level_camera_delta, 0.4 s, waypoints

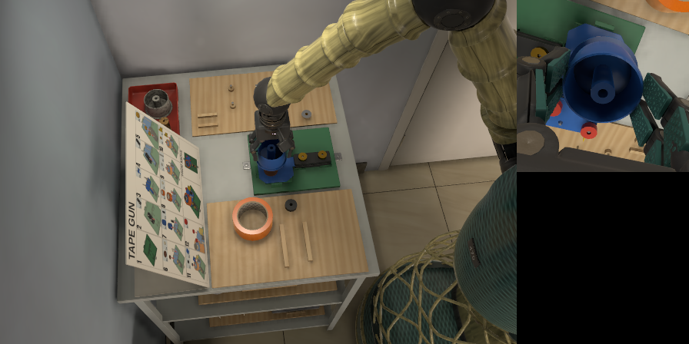R 23 1145 669, 0 100 0, -99 0 -11, 73. Base. Camera 1286, -1 89 46, 100 1 0

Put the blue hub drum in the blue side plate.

R500524500500500500490 B500500500
